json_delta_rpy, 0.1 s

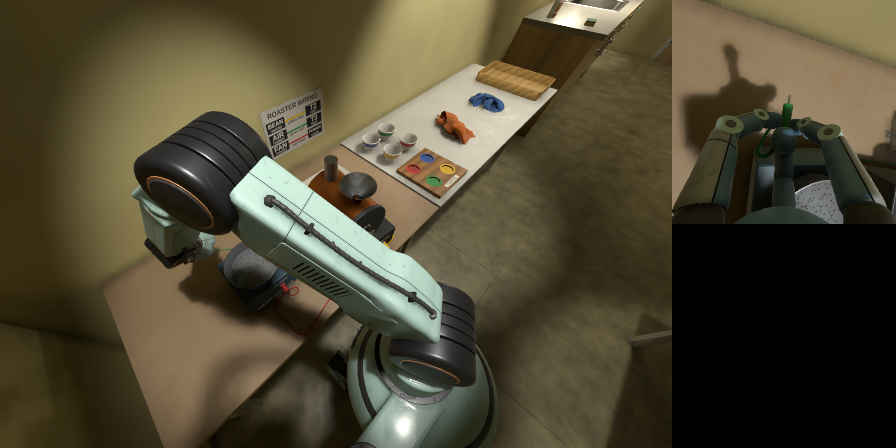R 584 201 126, 53 -18 -83, -31 -95 1, 12, tips 0 -10 141, 0 11 144, 18 -10 95. Base. Camera 25 161 772, 42 -40 -82, -68 -73 0

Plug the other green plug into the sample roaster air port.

{"arm": {"position": {"x": -0.5, "y": -19.1, "z": 11.1}, "rotation": {"roll": 0.1, "pitch": -0.4, "yaw": 3.5}, "grip": 0.00}}
